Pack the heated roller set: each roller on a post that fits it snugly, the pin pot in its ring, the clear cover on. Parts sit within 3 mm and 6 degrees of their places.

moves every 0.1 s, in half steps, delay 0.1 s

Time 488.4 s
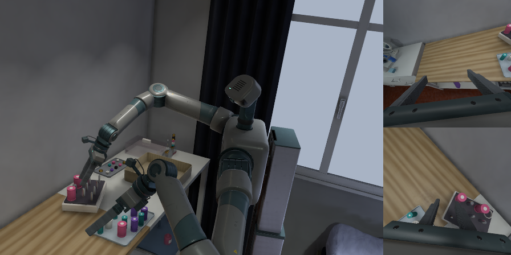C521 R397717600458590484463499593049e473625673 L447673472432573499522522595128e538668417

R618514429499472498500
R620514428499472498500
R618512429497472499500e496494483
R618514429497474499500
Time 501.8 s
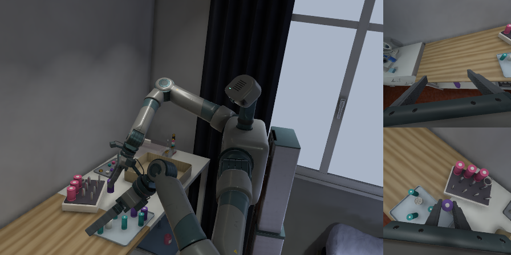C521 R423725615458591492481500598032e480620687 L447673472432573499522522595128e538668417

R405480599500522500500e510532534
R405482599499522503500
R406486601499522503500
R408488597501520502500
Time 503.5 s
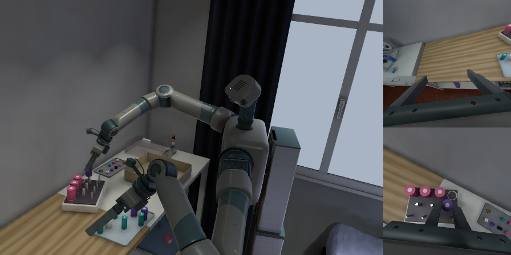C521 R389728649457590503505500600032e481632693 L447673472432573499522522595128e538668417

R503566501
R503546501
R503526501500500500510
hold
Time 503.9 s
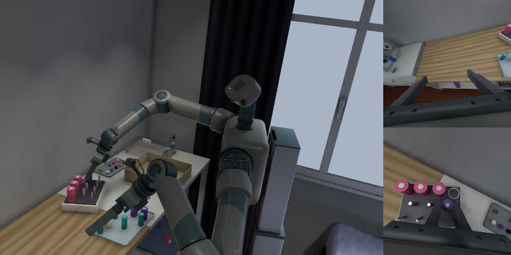C521 R389740649458590503505500600032e479639691 L446673472432573499522522595128e538668417

hold
hold
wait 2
R503468501
R503436501
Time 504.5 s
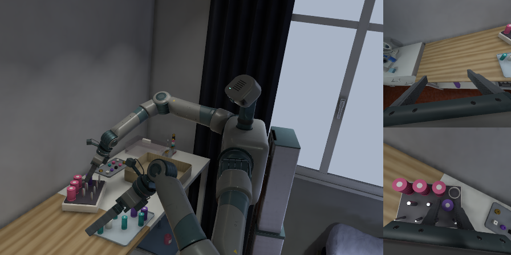C521 R389741649458591503505500600042e479640691 L447673472432573499522522595128e538668417

R508398497500498500500e514436510
R521382491500494500500
R549392472500492500500
R580420454500490500500
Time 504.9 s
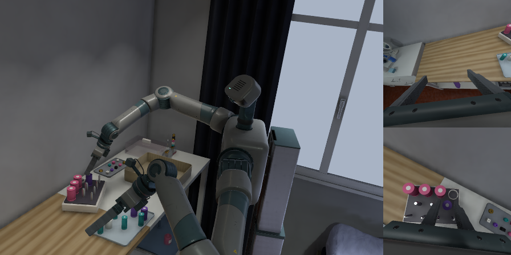C521 R390728648457590502504500600042e481631693 L447673473432573499522522595128e538669417

R605456438500490500500e524448518
R616484428500490500503
R622502427499490498500
R623512425499492498500
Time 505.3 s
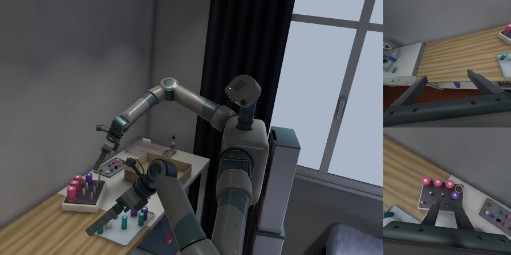C521 R405717639457590500499499600043e486621697 L447673473432573499522522595128e538668417

R623514425499492498500
R623516425499490498500e490496481
R622516424499490498500e485500477
R622518424499490498500e478506467
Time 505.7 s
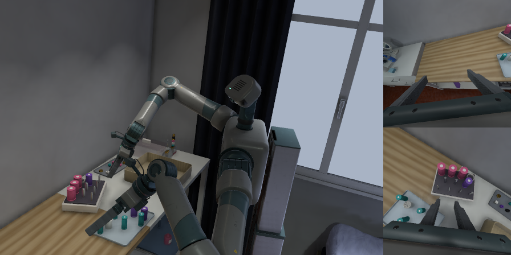C521 R425720626457590498493500600045e486620697 L447673472432573499522522595128e538668417

R622526427499490498500
R615540431499490498500
R598564442499490498500
R577588454500490500500
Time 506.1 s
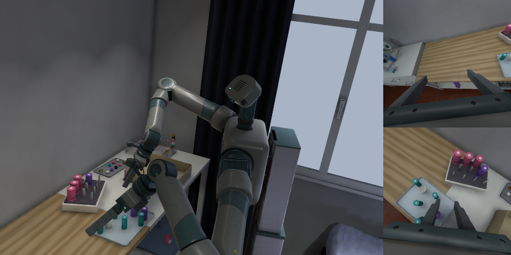C521 R445724614457590495488500599045e482622691 L447673472432573499522522595128e538668417

R549594472
R524584486500496500500
R509554496
R504526499
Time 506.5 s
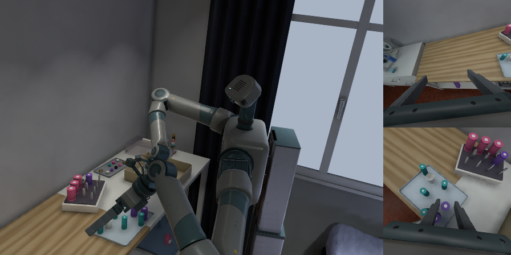C521 R455739607458590493483499599045e476636685 L446673472432573499522522595128e537668417

hold
hold
hold
hold
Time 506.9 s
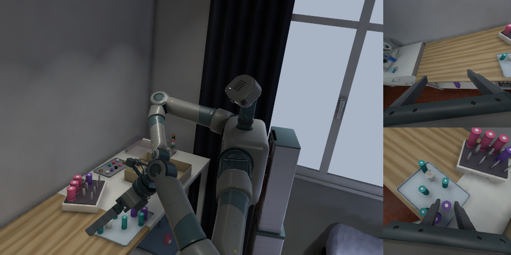C521 R455742607458590493483500599045e476639685 L447673472432573499522522595128e538668417

R501522502499498498500
R501544502
R502560503
R503558501
R503538501
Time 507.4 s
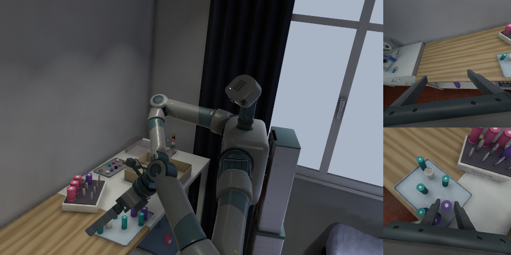C521 R455748607459591493482500598045e476644685 L447673472432573499522522595128e538668417

hold
hold
R503500501500500500460
R501500502500500500460
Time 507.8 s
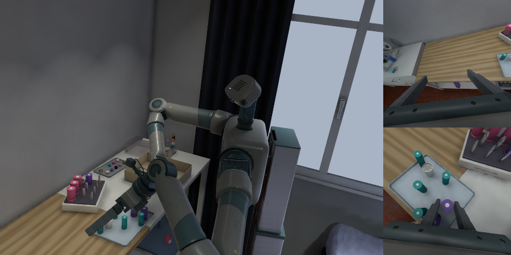C521 R455753607459591492482500598045e475648684 L447673472432573499522522595128e538668417

R501500502500500500460
R501498502500500500490
R501498502500500500490
R501498502498500501490
hold
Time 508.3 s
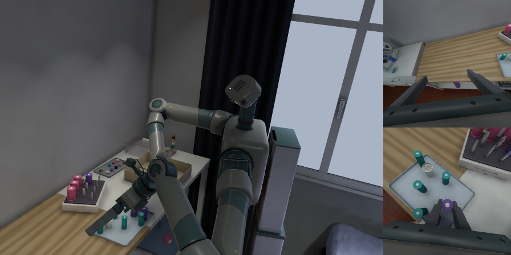C521 R455753607459591493482500598032e475648684 L447673472432573499522522595128e538668417

hold
hold
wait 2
R503472501
R501442502
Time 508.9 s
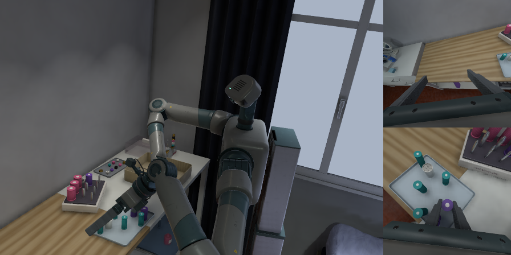C521 R455753607458591492482501598032e476648685 L447673472432573499522522595128e538668417

R498408504
R490390507
R466390518502502499500
R438402529502506499500
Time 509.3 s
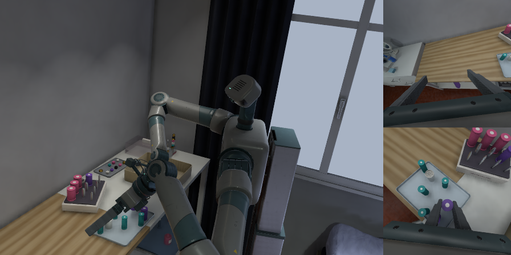C521 R454741608458590492482501598032e477638686 L447673472432573499522522595128e538668417

R411426540500508500500
R394446546500508500500
R386464552501508502500
R382474554499508503500
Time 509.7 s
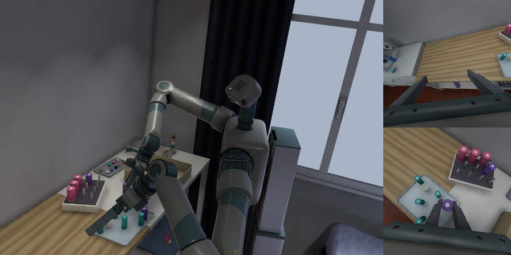C521 R441727613459591494486500599032e481624690 L447673472432573499522522595128e538668417

R382480554499508503500e504490502
R381482552499508503500
R381482552501508502500
R381482552501508502500
